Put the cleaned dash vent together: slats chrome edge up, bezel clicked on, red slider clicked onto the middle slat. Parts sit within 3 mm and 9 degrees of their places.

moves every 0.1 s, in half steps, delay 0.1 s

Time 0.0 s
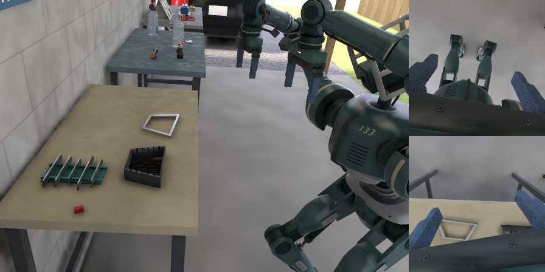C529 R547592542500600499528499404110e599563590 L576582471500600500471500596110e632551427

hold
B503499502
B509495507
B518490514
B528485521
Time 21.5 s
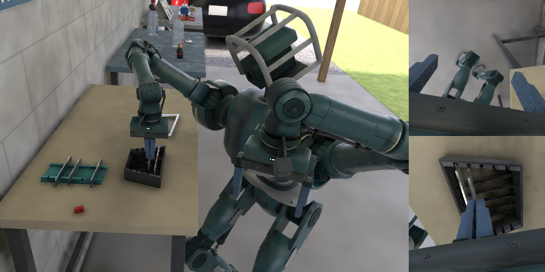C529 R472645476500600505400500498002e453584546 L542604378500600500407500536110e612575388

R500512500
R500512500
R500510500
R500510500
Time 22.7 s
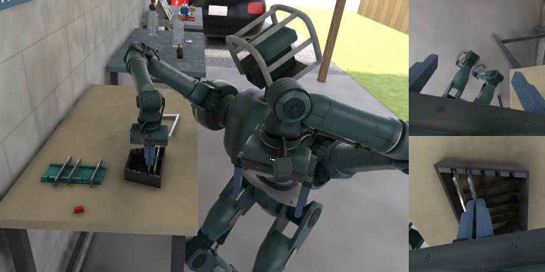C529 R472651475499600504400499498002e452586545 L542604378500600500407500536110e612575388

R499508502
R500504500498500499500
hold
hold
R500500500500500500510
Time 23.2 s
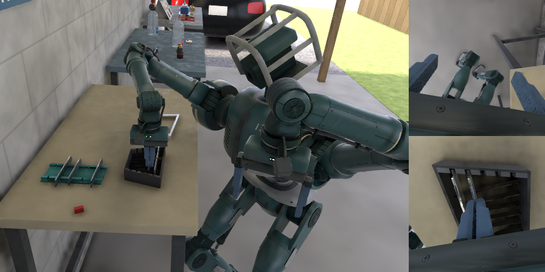C529 R472652475500600502400500498002e452587546 L542604378500600500407500536110e612575388

R500500500500500500507
hold
hold
R500494500
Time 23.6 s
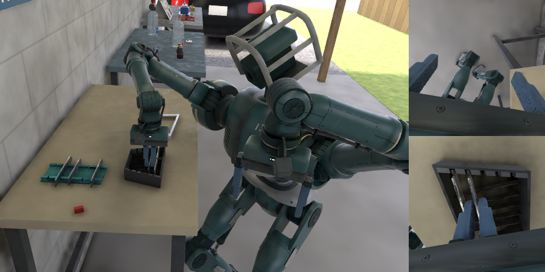C529 R472652475500600502400500498008e452587546 L542604378500600500407500536110e612575388

R500472500e509484504
R490456498
R456464492
R424482486500500500512
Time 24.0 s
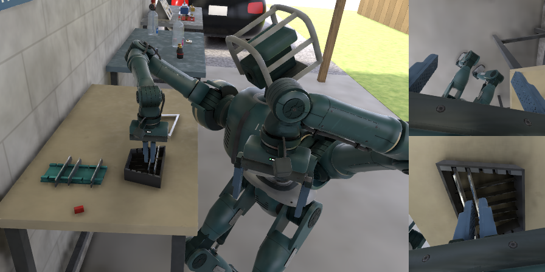C529 R470645475499600502400500498008e453585547 L543604378500600500407500536110e612575388

R404494482
R400498481
R398500480e493508480
R397502479e493506474
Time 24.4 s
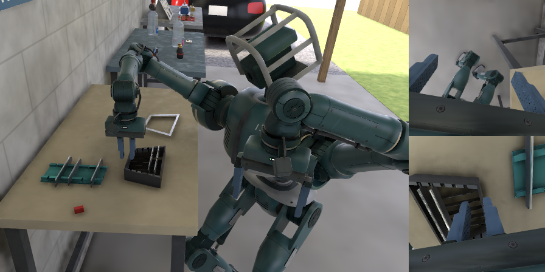C529 R449644471500600501400500498020e451588545 L542604378500600500407500536110e612575388

R397502479e491510467
R397502479e491514462
R397502479e492512454
R400502481
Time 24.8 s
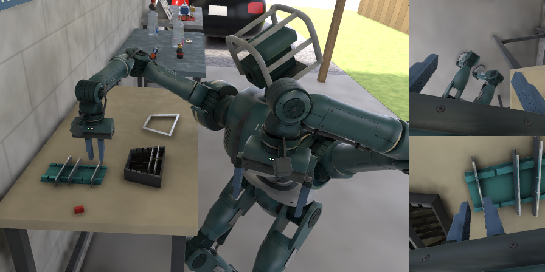C529 R427644467501600501400501499020e449591536 L542604378500600500407500536110e612575388

R408506482
R423512483 L500500500
R445524487
R467532491
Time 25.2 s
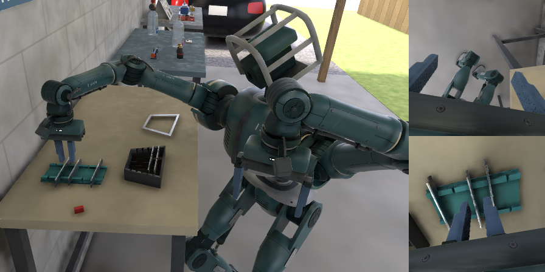C529 R409646463501600501400501499020e448595525 L542604378500600500407500536110e612575388

R484532496498500499500
R494524498
R500514500
hold
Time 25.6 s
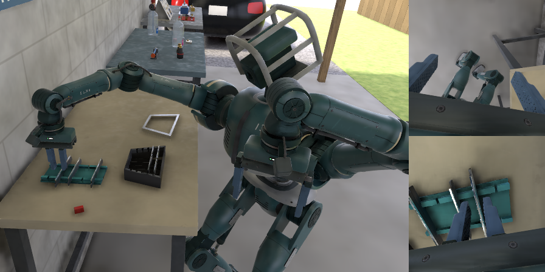C529 R406652462501600501400501498020e447598524 L542604378500600500407500536110e612575388

hold
hold
R500510500
R500520500502500501500
R500524500
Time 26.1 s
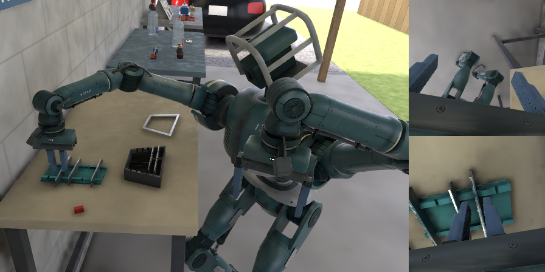C529 R406653462501600501400501498020e447598525 L542604378500600500407500536110e612575388

R500518500
hold
R500502500
R501500498499500502480
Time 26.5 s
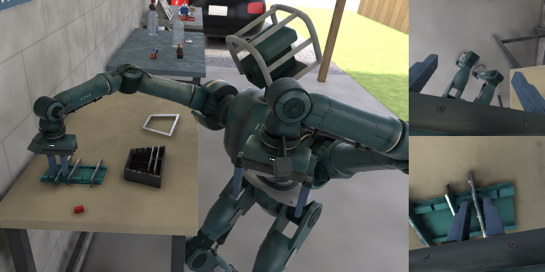C529 R406656462501600502400501498020e447599525 L542604378500600500407500536110e612575388

hold
hold
hold
R500496500
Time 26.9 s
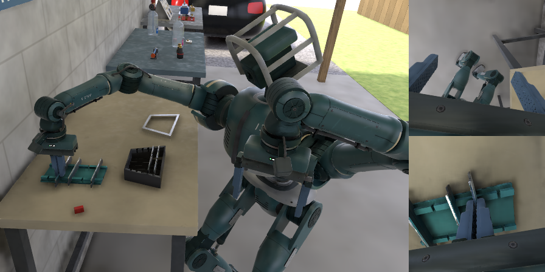C529 R406656462500600501400500498002e447599525 L542604378500600500407500536110e612575388

R500472500
R502448501
R519436505
R539440509
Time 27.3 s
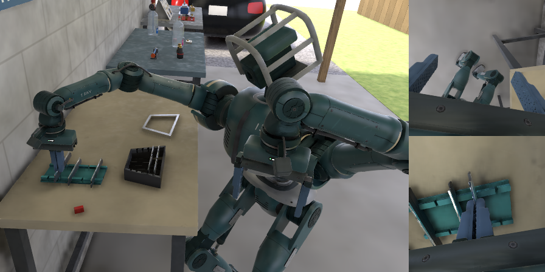C529 R406649462500600501400500498002e448595526 L542604378500600500407500536110e612575388

R567460515503500499500e510466540
R587482519e511470549
R597494521503500499500
R599498521
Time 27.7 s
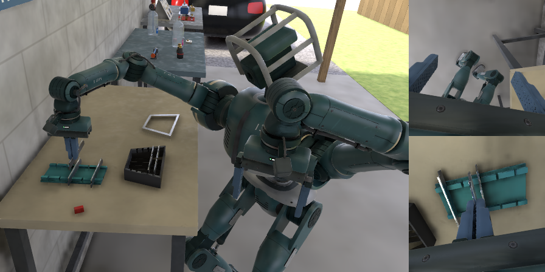C529 R422642466499600502400499498002e450589536 L542604378500600500407500536110e612575388

R599500521503500497500
R599500521
R599500521
R596500522e510486525
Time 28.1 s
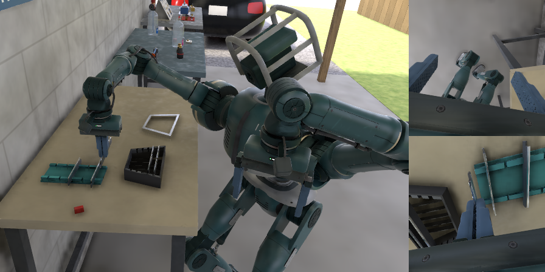C529 R443642471500600504400500498002e451587544 L542604378500600500407500536110e612575388

R589502520503500499500e511482517
R577502517
R566502513
R551504511501500498500
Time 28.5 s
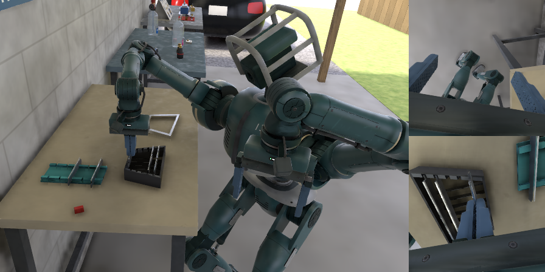C529 R461642475500600505400500498002e453584547 L542604378500600500407500536110e612575388

R532512506
R516516502
R506512502
hold
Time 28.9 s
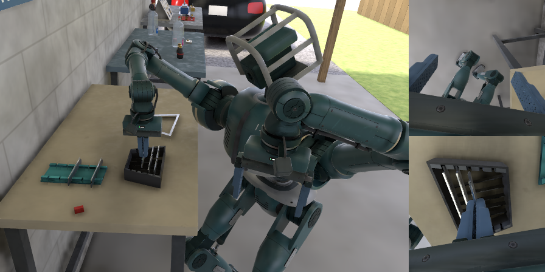C529 R467644476500600506400500498002e453585547 L542604378500600500407500536110e612575388

hold
hold
R499502497
R499508497
R499512497
